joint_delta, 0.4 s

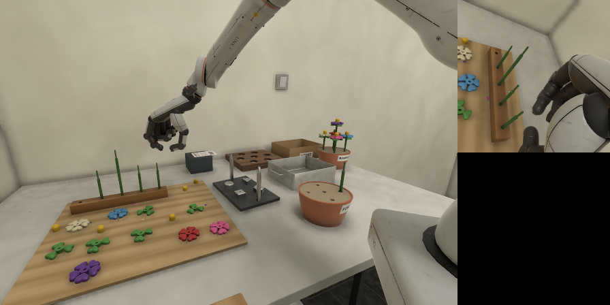R joints 29 40 80 34 44 -86, 751 -256 178, 6 2 -100, 97 23 6, 9, tips 25 45 155, 25 89 157, 9 61 105, -14 57 94, -31 55 85. Torso joints 582. Base. Camera 290 298 365, 37 -89 -27, -92 -38 -1

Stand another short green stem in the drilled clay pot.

R479567411491504519500t501500500i500500500m500500500r500501499l500500500 B500500500
